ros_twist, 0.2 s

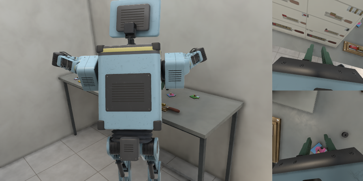R 541 -170 67, 3 19 -98, 98 -18 -1, 43. L 435 186 148, 50 -35 -79, -56 -83 1, 27. Base. Camera -1142 -196 701, 92 14 -36, 12 -99 -6

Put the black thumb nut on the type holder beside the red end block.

right_twist: {linear: {x: 0.209, y: -0.086, z: -0.016}, angular: {x: -0.40, y: 0.06, z: 0.42}}
right_gripper: {position: 0.044}
left_twist: {linear: {x: 0.000, y: 0.000, z: 0.000}, angular: {x: 0.00, y: 0.00, z: 0.00}}
left_gripper: {position: 0.027}
cmd_vel: {linear: {x: 0.000, y: 0.000}, angular: {z: 0.00}}
